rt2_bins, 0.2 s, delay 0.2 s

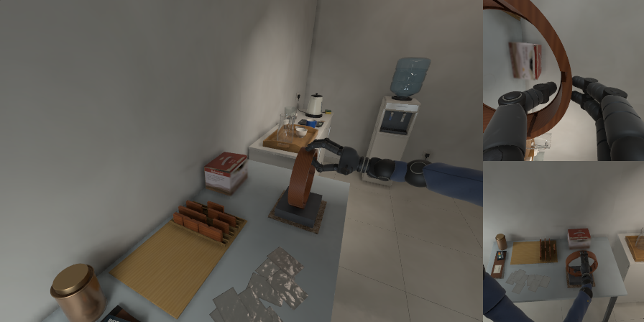R 324 -975 296, 92 -40 2, 1 6 100, 24, tips 0 -24 177, 15 23 178, -15 23 178. Base. Camera 509 -146 657, 11 -89 -45, -99 -12 0

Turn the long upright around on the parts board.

0 101 142 131 134 128 128 214 128 128 128 128 128 128 128 128 128 128 128 128
